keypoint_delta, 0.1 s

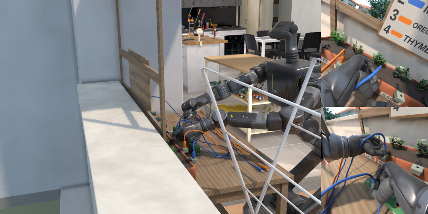R 145 635 1582, 42 74 -53, -77 -3 -64, 2, tips 18 34 107, 19 58 109, 6 46 62, -10 44 55, -22 42 50. L 48 573 1535, -69 49 53, 62 3 78, 2, tips 18 -35 105, 19 -58 108, 6 -46 62, -10 -44 56, -22 -42 51. Base. Camera 685, -1 27 96, 100 4 0

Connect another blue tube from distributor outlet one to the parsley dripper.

R499508501497500498504501504t501517490i502484489m500500500r500500500l500500500 L500508501498501495504501502t501487494i502513493m500500500r500500500l501500500 B500500500
